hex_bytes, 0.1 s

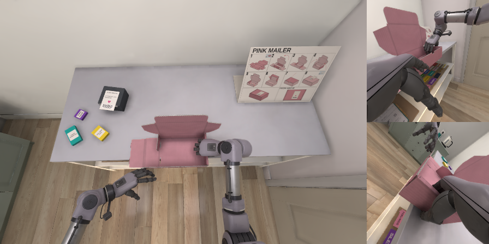R 103 808 154, -8 98 18, -100 -8 2, 28, tips 15 25 124, 22 67 125, 5 69 125, -13 69 121, -33 69 109. L -171 781 -15, 56 82 -14, -59 27 -76, 96, tips 15 12 123, 26 -104 125, 5 -106 125, -16 -106 122, -40 -102 103. Base. Camera 1605, 0 93 36, 100 0 0

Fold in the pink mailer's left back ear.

8008008008008008008CB80080080080080080080080080080080080080080080080180D80C800800800005800800800800800800800800800800800800800800800800800800
